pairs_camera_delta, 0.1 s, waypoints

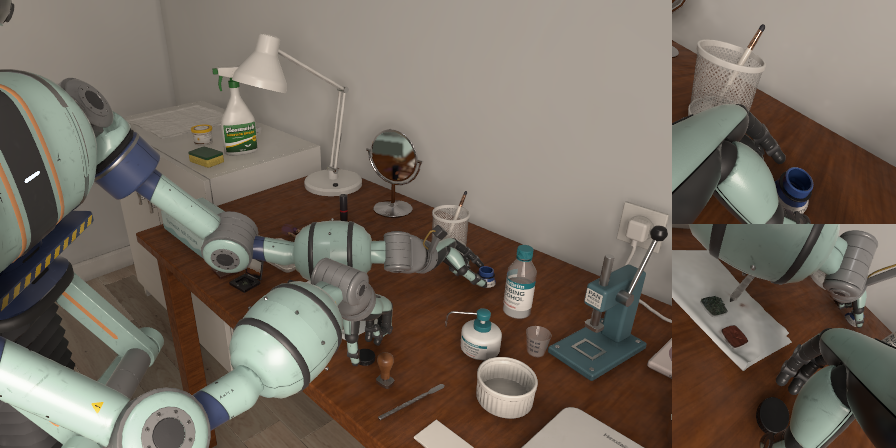R 49 212 976, 3 90 44, 49 -40 77, 50, tips 15 14 124, 24 80 125, 6 79 125, -10 40 66. L 298 100 1177, 82 55 15, -14 46 -88, 37, tips 15 -11 125, 15 -83 126, 6 -43 74, -10 -40 66. Camera 1412, -3 -89 -46

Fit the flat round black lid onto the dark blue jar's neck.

R: position x=+0 y=+11 z=+5 rotation rx=+0.5 ry=+0.5 rz=+0.1 grip=+1 thumb thumb_x=+0 thumb_y=-1 thumb_z=+0 index index_x=+0 index_y=+0 index_z=+0 middle middle_x=+0 middle_y=+0 middle_z=+0 ring ring_x=+0 ring_y=-1 ring_z=+0 | L: position x=+8 y=+8 z=+4 rotation rx=+0.5 ry=-0.1 rz=+0.5 grip=+1 thumb thumb_x=+0 thumb_y=+1 thumb_z=+0 index index_x=+0 index_y=+0 index_z=+0 middle middle_x=+1 middle_y=+0 middle_z=+0 ring ring_x=+0 ring_y=+0 ring_z=+1
